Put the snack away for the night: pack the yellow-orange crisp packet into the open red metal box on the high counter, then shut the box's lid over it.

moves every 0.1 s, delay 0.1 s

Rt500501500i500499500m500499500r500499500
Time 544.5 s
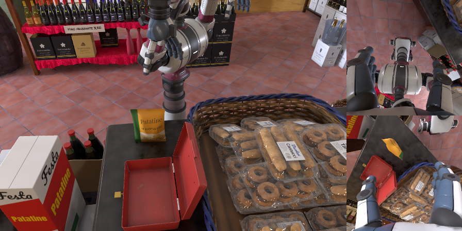C539 R491599446500600500563500578126t500425645i523574647m500574647r477574647e498573518 L569588542500600500437500422126t500576645i523426647m500426647r477426647e555569610

R499502500500504500500t500509500i500491500m500491500r500491500
R498505499500510500500t500512500i500488500m500488500r500488500e511505498
R497507499500515500500t500511499i500489499m500489499r500489499e514507496
R497508499500518500500t500508499i500490499m500490499r500490499
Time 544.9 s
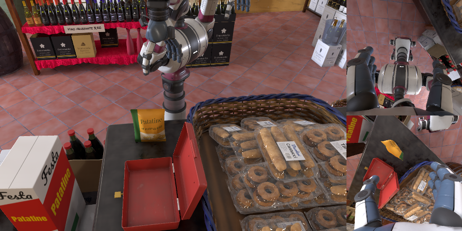C539 R490601445500600500570500571111t500434646i523563647m500563647r477563647e500574518 L569588542500600500437500422126t500576645i523426647m500426647r477426647e555568610

R496509499500519500500t500507500i500489500m500489500r500489500
R495509499500519500500t500506500i500495500m500495500r500495500
R496509499500519500500t500507500i500495500m500495500r500495500
R496508499500519500500t500507499i500496500m500496500r500496500
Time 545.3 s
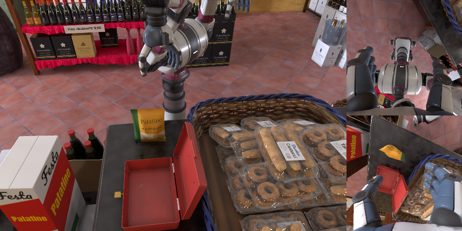C539 R488604445501600500587500549094t500442645i523553647m500553647r477553647e504576517 L569588542500600500437500422126t500576645i523426647m500426647r477426647e555569610

R496509499500519500500t500499500i500497500m500497500r500497500
R496509499500519500500t500511500i500491500m500491500r500491500
R496509499500519500500t500503500i500499500m500499500r500499500
R496509499500519501500i500499500m500499500r500499500
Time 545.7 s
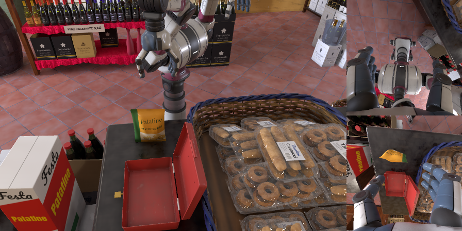C539 R487608444501600500598499522081t500448645i523547647m500547647r477547647e507578516 L569588542500600500437500422126t500576645i523426647m500426647r477426647e555569610

R496509499500519501500i500503500m500503500r500503500
R496508499500519500500e503503498
R495508499500519500500e501501499
R495508499500519500500t500501500e503502498
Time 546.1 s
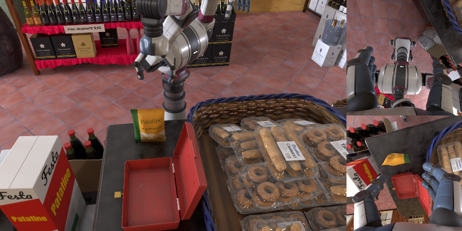C539 R485612444500600500600500494082t500449645i523549647m500549647r477549647e510580515 L570588542500600500437500422126t500576645i523426647m500426647r477426647e555569610

R496509499500519500500
R496509499500519500500
R497509499500519500500
R496509499500519500500
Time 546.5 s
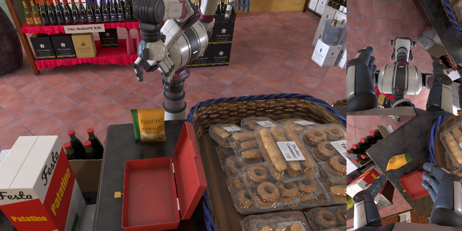C539 R483616443500600500594500466082t500449645i523549647m500549647r477549647e512582514 L570588542500600500437500422126t500576645i523426647m500426647r477426647e555568611

R496509499500519500500
R495509499500519500500
R496509499500519500500
R496509499500519500500
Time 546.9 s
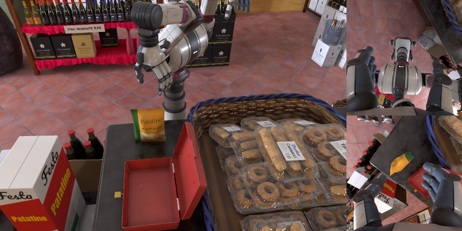C539 R481620443500600500580500440082t500449645i523549647m500549647r477549647e515585511 L569588542500600500437500422126t500576645i523426647m500426647r477426647e555568611

R496509499500519500500
R496508499500519500500
R496509499500519500500
R496509499500519500500
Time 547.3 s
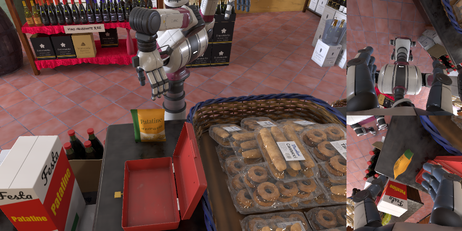C539 R479623443500600500560500420082t500449645i523549647m500549647r477549647e517588509 L569588542500600500437500422126t500576645i523426647m500426647r477426647e555568611

R496509499500519500500
R495508499500519500500
R496509499500518500500
R496509499500518500500
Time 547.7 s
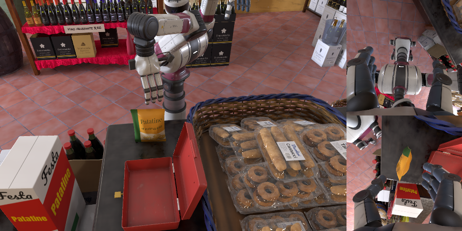C539 R478627442500600500535500406082t500449645i523549647m500549647r477549647e519591506 L569588542500600500437500422126t500576645i523426647m500426647r477426647e555568611

R496508499500518500500
R496508499500518500500
R497507499500515500500
R498506499500512500500
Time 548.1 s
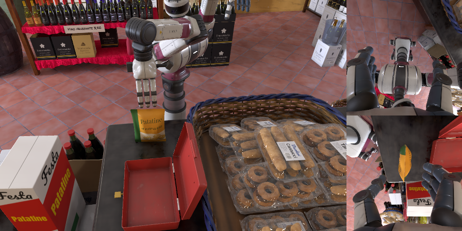C539 R476631442500600500509500400082t500449645i523549647m500549647r477549647e521595504 L569588542500600500437500422126t500576645i523426647m500426647r477426647e555568611

R499503500500507501500
R499501500500503501500
hold
R500500500
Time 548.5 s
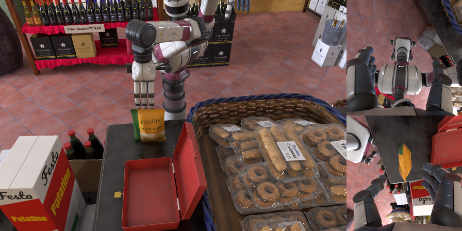C539 R475632442500600500500500400082t500449645i523549647m500549647r477549647e522597503 L569588542500600500437500422126t500576645i523426647m500426647r477426647e555568611

Rt500501500i500499500m500499500r500499500
R500508500t500505500i500495500m500495500r500495500e501500501
R500520500500500499500
R500528500i500495500m500495500r500495500
R500528499i500495500m500495500r500495500
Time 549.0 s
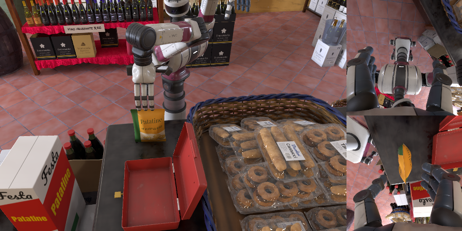C539 R475636442500600500500500400076t500452645i523546647m500546647r477546647e523597503 L569588542500600500437500422126t500576645i523426647m500426647r477426647e555568610

R500526500i500495500m500495500r500495500
R500525501t500502500i500496500m500496500r500496500
R500523500t500503500
R500520500t500504500
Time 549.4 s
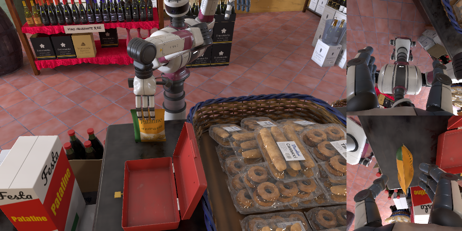C539 R475647442501600500500500400069t500454645i523540647m500540647r477540647e526602502 L569588542500600500437500422126t500576645i523426647m500426647r477426647e555568610

R500513500t500504500
R500505500t500504500i500497500m500497500r500497500
Rt500502500i500499500m500499500r500499500
Rt500505499i500497500m500497500r500497500
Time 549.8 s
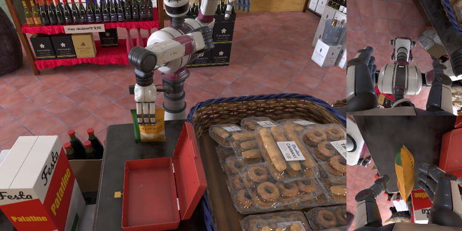C539 R475653442501600500500500400063t500458645i523539647m500539647r477539647e527604501 L569588542500600500437500422126t500576645i523426647m500426647r477426647e555568610

Rt500501500i500499500m500499500r500499500
Rt500505500i500495500m500495500r500495500
Rt500505500i500495500m500495500r500495500
Rt500505500i500495500m500495500r500495500
Rt500505500i500495500m500495500r500495500
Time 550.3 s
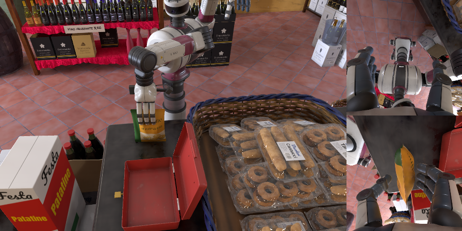C539 R475653442500600500500500400054t500463645i523535647m500535647r477535647e527604501 L569588542500600500437500422126t500576645i523426647m500426647r477426647e555568610

Rt500505500i500495500m500495500r500495500
Rt500505500i500495500m500495500r500495500
Rt500505500i500495500m500495500r500495500
Rt500505500i500495500m500495500r500495500
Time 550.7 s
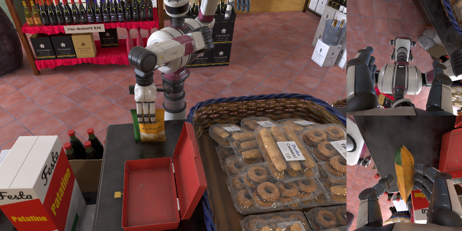C539 R475653442500600500500500400043t500468645i523529647m500529647r477529647e527604501 L569588542500600500437500422126t500576645i523426647m500426647r477426647e555568610

Rt500505500i500495500m500495500r500495500
Rt500505500i500495500m500495500r500495500
Rt500505500i500495500m500495500r500495500
Rt500501500i500495500m500499500r500499500
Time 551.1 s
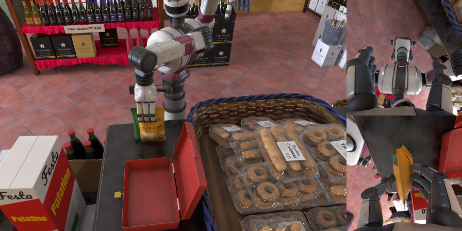C539 R475653442500600500500500400033t500473645i523523647m500524647r477524647e527604501 L569588542500600500437500422126t500576645i523426647m500426647r477426647e555568610

Ri500495500
Rt500504498i500499499m500498499r500498499
Rt500510498i500498499m500495499r500495499
Rt500514496i500495498m500493498r500493498
